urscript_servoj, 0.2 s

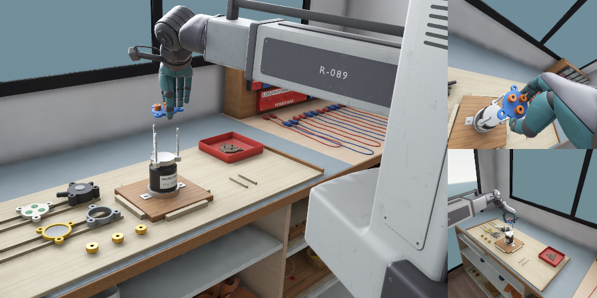R joints -34 93 79 -28 -68 49, 624 307 243, 1 -1 -100, 98 -18 1, 49, tips 16 15 122, 21 81 123, 4 76 122, -12 72 119, -28 74 107. Torso joints 710. Base. Camera -399 533 572, 87 -31 -38, -32 -95 3
servoj([-0.5952, 1.6303, 0.079, -0.4848, -1.1788, 0.8520])
rq_move(122)
set_thumb([0.016, 0.015, 0.122])
set_index([0.021, 0.081, 0.123])
set_middle([0.004, 0.076, 0.122])
set_ring([-0.012, 0.072, 0.119])
set_little([-0.028, 0.074, 0.107])
set_torso([0.710])
set_base([0.000, 0.000, 0.0000])

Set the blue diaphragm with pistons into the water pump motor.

servoj([-0.6187, 1.6197, 0.086, -0.5034, -1.1974, 0.9132])
rq_move(162)
set_thumb([0.017, 0.030, 0.118])
set_index([0.021, 0.067, 0.122])
set_middle([0.004, 0.072, 0.121])
set_base([0.000, 0.000, -0.0001])
